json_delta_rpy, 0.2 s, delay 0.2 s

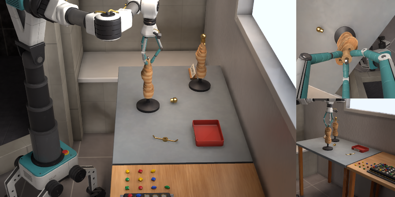R 358 -485 273, -1 3 -100, -72 70 3, 20, tips 0 -14 199, 15 9 199, -14 9 199. Base. Camera -1046 -1783 1285, 62 57 -54, 68 -73 0

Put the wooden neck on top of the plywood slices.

{"arm": {"grip": 0.17, "thumb": {"thumb_x": 0.0, "thumb_y": -6.0, "thumb_z": 0.1}, "index": {"index_x": 4.6, "index_y": 2.1, "index_z": 0.2}, "middle": {"middle_x": -5.5, "middle_y": 1.9, "middle_z": 0.2}}}
